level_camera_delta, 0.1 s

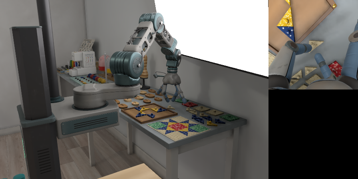R 202 407 1363, -6 100 -4, 87 7 49, 17, tips 0 -18 158, 124 0 138, 0 18 158, -124 0 138. Base. Camera 465, -1 24 97, 100 3 0

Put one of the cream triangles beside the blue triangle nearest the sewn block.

R500505500500502500501t500500500i500500500m500500500r500500500 B500500500
